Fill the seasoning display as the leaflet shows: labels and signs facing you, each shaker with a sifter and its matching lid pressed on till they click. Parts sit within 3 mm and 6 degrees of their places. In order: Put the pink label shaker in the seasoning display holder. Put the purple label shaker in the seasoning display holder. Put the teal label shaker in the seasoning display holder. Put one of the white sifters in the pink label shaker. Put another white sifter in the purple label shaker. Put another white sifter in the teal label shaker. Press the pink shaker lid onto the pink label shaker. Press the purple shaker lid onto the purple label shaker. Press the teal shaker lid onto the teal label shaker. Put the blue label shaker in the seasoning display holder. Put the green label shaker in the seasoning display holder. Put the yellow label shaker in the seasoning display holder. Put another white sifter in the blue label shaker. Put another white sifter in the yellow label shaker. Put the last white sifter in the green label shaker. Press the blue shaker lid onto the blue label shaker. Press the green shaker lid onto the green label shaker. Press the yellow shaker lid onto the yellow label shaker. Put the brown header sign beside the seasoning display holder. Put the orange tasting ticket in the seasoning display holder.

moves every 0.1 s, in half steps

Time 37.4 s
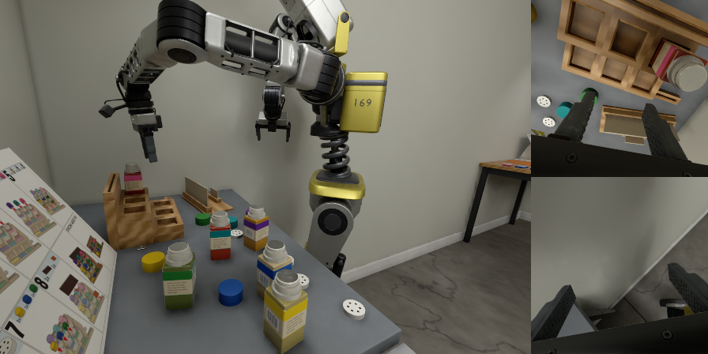C515 R512531509508576564599500487110e516426507 L422541423510599508443499582057e463472369

L597490450509482485500e553496409
L599494450511482485500e559504412
L599500450511482485500
L597504450511482485500
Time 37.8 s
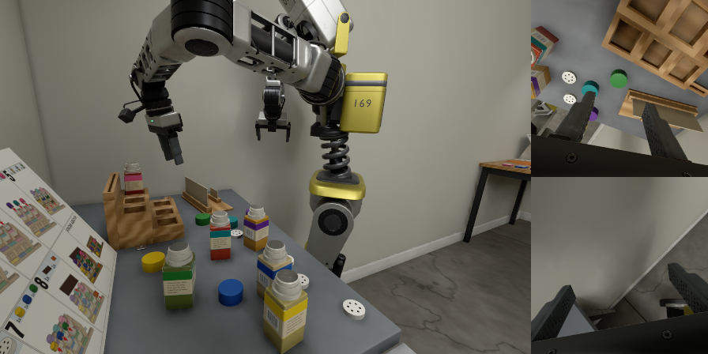C515 R512531509508576564599500487110e516426508 L442540412518597517432499574057e475473350

L597506450511482485500
L597510452511482485500
L597516452513482487500
L595518450513482487500
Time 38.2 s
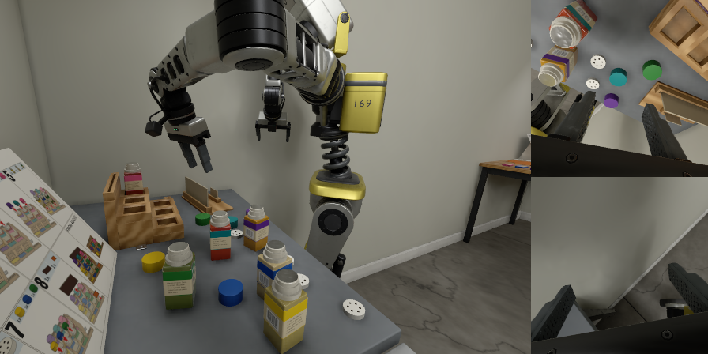C515 R512531509508576564599500487110e516426508 L463542402523593529423499564057e494480334

L595520450513482489500
L593522452511482489500
L593524454511482489500e635540476
L589524455513484489500
